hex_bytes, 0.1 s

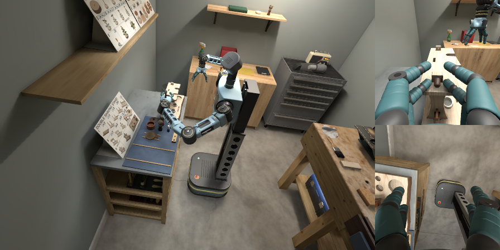R 216 939 1681, 0 100 0, 100 0 6, 112, tips 19 -66 131, 19 66 131, -19 66 131, -19 -66 131. L -62 912 1339, 10 14 98, 100 0 -10, 21, tips 19 18 131, 19 -19 131, -19 -19 131, -19 19 131. Base. Camera 1155, 7 67 74, 99 -11 0

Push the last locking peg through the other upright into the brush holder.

79D7D47D77FD7FB73918380089580380077C80180076D7F980088C7FF7FC809768800800800CF6800800800800800800800800800800800800800800800
